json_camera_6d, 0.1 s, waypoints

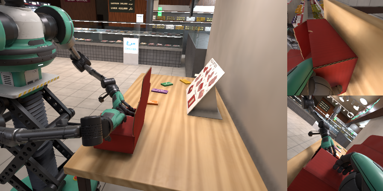R -119 127 654, 4 63 78, 17 -77 61, 57, tips 15 11 124, 21 83 125, 3 83 125, -12 84 122, -27 85 109. L -68 104 901, 76 63 15, 14 -38 91, 4, tips 17 -38 124, 21 -56 124, 4 -57 124, -12 -57 121, -27 -56 108. Base. Camera 487, 4 -92 -39
{"right": {"position": [-0.119, 0.127, 0.654], "rotation": [-0.985, -0.108, 0.136, 0.169, -0.773, 0.612], "gripper": 0.057, "thumb": [0.015, 0.011, 0.124], "index": [0.021, 0.083, 0.125], "middle": [0.003, 0.083, 0.125], "ring": [-0.012, 0.084, 0.122], "little": [-0.027, 0.085, 0.109]}, "left": {"position": [-0.068, 0.104, 0.901], "rotation": [-0.630, 0.677, 0.380, 0.137, -0.384, 0.913], "gripper": 0.004, "thumb": [0.017, -0.038, 0.124], "index": [0.021, -0.056, 0.124], "middle": [0.004, -0.057, 0.124], "ring": [-0.012, -0.057, 0.121], "little": [-0.027, -0.056, 0.108]}, "base": [0.000, 0.000, 0.000]}

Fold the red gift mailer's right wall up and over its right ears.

{"right": {"position": [-0.118, 0.128, 0.655], "rotation": [-0.985, -0.109, 0.136, 0.170, -0.773, 0.612], "gripper": 0.059, "thumb": [0.015, 0.011, 0.124], "index": [0.021, 0.083, 0.125], "middle": [0.003, 0.085, 0.126], "ring": [-0.012, 0.084, 0.122], "little": [-0.027, 0.085, 0.110]}, "left": {"position": [-0.070, 0.112, 0.906], "rotation": [-0.608, 0.694, 0.386, 0.143, -0.382, 0.913], "gripper": 0.000, "thumb": [0.019, -0.067, 0.109], "index": [0.020, -0.042, 0.118], "middle": [0.004, -0.050, 0.121], "ring": [-0.012, -0.055, 0.120], "little": [-0.027, -0.055, 0.108]}, "base": [0.000, 0.000, 0.000]}
